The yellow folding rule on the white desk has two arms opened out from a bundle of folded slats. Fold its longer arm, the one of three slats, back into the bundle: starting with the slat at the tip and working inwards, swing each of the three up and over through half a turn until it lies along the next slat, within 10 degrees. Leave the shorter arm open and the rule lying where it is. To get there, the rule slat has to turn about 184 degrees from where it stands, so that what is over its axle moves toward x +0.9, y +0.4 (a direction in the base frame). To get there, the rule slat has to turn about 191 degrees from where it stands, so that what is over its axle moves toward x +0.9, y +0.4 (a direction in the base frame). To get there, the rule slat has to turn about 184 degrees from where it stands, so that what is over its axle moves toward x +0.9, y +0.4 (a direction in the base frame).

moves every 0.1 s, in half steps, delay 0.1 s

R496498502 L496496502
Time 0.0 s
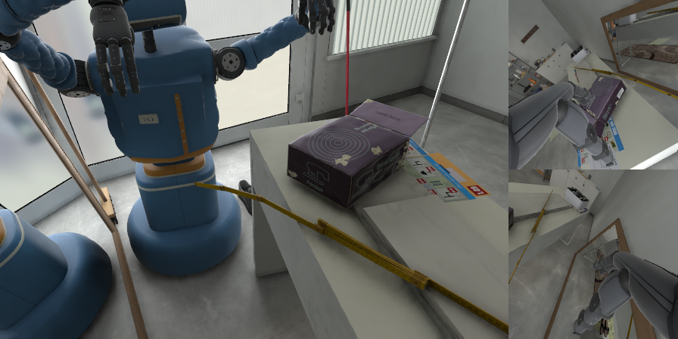C535 R435555414500600500526500404096t517487622i529606624m506607625r482607621e354534444 L535546491500600500474500597096t517513622i529394623m506393625r482393621e544554565

Lt507496501i500497499m500499500
L499498502t537474501i501488494m500491498r500496499
R499496502 L499498502t558444488i503473483m500475493r499487495
Lt550419467i504469477m500467487r497473485
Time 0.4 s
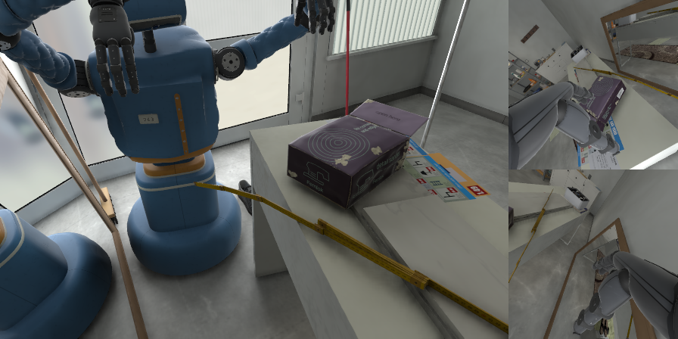C535 R434555414499600500526500404096t517487622i529606624m506607625r482607621e354534444 L535546491500600500474500597095t542498624i530388621m506387624r482390620e544554565

Lt510413454i503477481m500471484r497471480
Lt482437464m500480484
Lt476468482m500488489r499489490
Lt488490495i501496495m500494495
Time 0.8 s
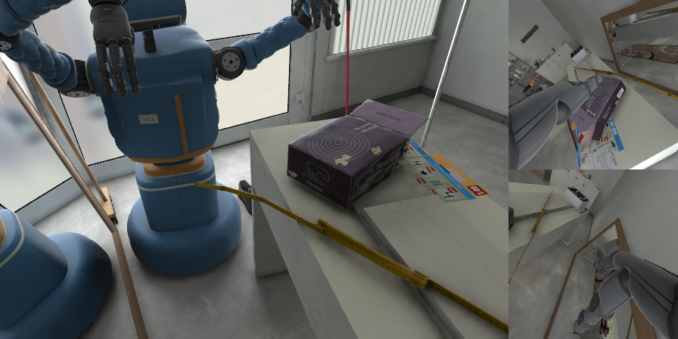C535 R435555414499600500526500404096t517487622i529606624m506607625r482607621e354534444 L535546491500600500474500597030t568403577i533363603m506351605r479360601e544554565

Lt494496498i501494493m500498498
hold
Lt497499500m500499498e494492508
Lm500497497e486484515
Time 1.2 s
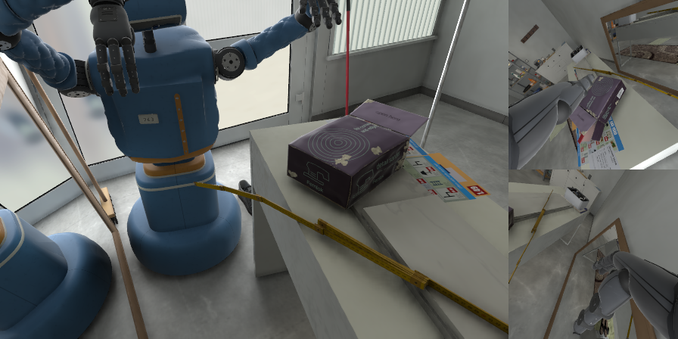C535 R435555414499600500526500404096t517487622i529606624m506607625r482607621e354534444 L535546491500600500474500597026t559397574i533359600m506349604r478356597e544554565

R500500497498498499500t500502501i500498501m500497500r500497500 L498496503497500500500t500500501i500500499m500497497e488488516
R509506474494494498500t500508502i499492501m500492500r501492500 L503498502492502504500m500498497e500510510
R522516447490488497500t500511501i499489501m500488500r501488500 L512498504484504511500m500499498
R535526419484480495500t500508501i499494500m500495500r500495500 L520500503477508518500t501500500i500496495
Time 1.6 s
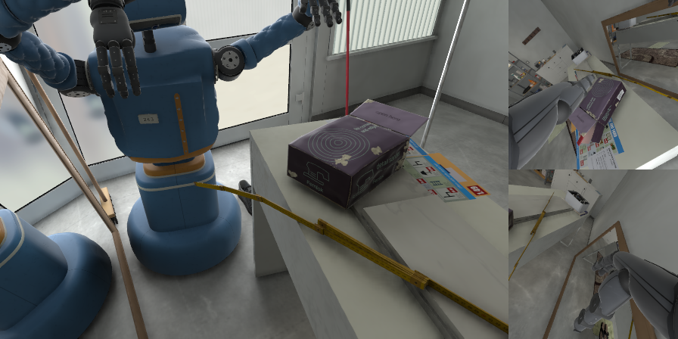C535 R437556410500600497530497405091t517492623i528600625m506601625r483601621e355535443 L536546491497600496475503597026t559397574i533361602m506348603r478356597e542553568

R541532396475474496500t500505500i500496500m500495500r500496500 L524502501470510523500t499499500m500499498
R538538386467470500500t500507501i500496501r500498500e513546472 L524502495468510526500m500498497
R532542387462468504500t500501500i500499500m500498500r500498500e512546474 L521502488470508527500t500500499
R527542390458464509500t500505500i500497500m500499500r500499500e512550474 L517504480474508528500t499500500m500497496
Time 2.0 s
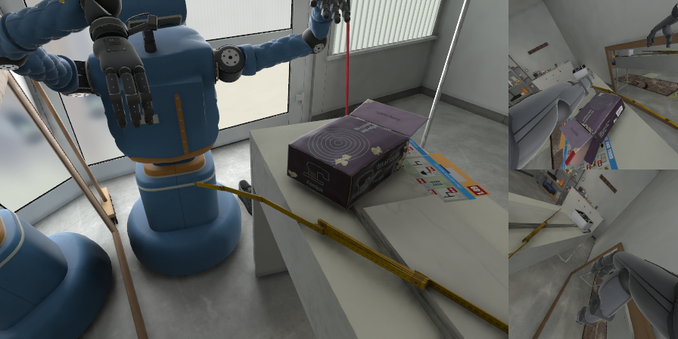C535 R446564386503598478548479415076t517502624i528593625m506595625r483595621e358544437 L541546489478594475480521596026t558397574i533360600m506350605r478356597e550572562

R525546394455462514500t500498499i500501499 L515506474477508530500
R521546408451462518500i500501500 L512504464479508534500
R519546424450462523500 L509502454482506537500
R515546439454462525500 L506502445487506538500
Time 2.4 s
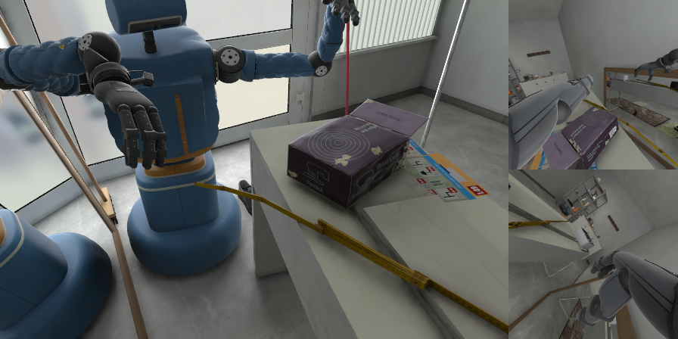C535 R452574363502585448573463443077t517501623i528594625m506594625r483594621e361554432 L544547481454580461478533592026t558397574i533360600m506350605r478356597e554589548

R517548450455462526500e511538488 L501502436491504538500
R519548462456462529500 L495500429496504539500
R519546474457460530500 L490500423500504540500e498516456
R519550484458460529500 L485500419503504540500e498512446
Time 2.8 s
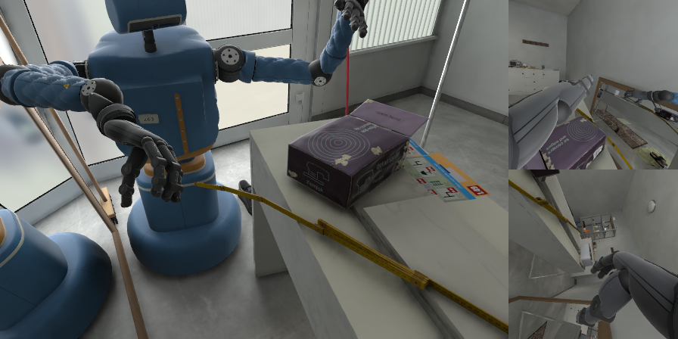C535 R456585352505564423593468480077t517500623i528594625m506594625r483594621e362562429 L544547466431560460472530591026t558397574i533360600m506350605r478356597e554595541

R522552491458462529500 L479498417507502538500e496506445
R523550502458462529500 L477498418511500536500
R524552511461460528500 L474500418513500532500
R522556517461460528500 L470502420516500529500
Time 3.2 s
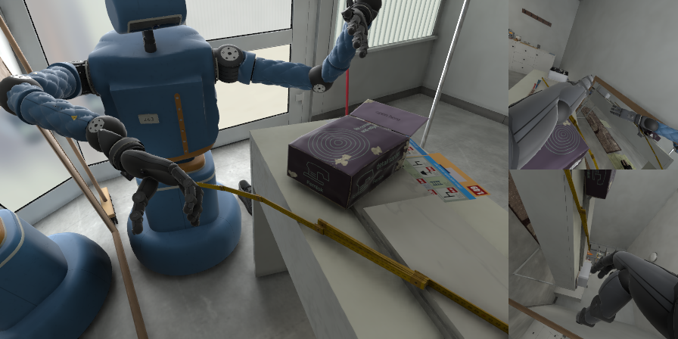C535 R463596350519539410598490516077t517500623i528594625m506594625r483594621e364568428 L539547447416541465468514594026t558397574i533360600m506350605r478356597e553596529

R522556524460460527500 L470502420517498528500
R522560534461458526500 L469504422518496529500
R523560540462456524500 L466508422520494527500
R522564547462456524500 L465512424520494523500
